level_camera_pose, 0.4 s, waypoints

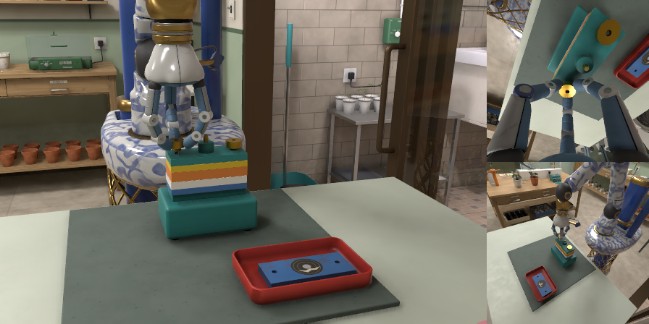R -103 204 754, 1 100 0, 31 0 -95, 21, tips 0 -18 146, 15 9 146, -17 9 146. Base. Camera 365, 0 30 95, 100 -1 0
R474551438501600500531500405021t500500500i500500500m500500500 B500500500

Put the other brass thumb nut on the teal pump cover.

R474552438501600500519500402006t500509496i489495495m511494494
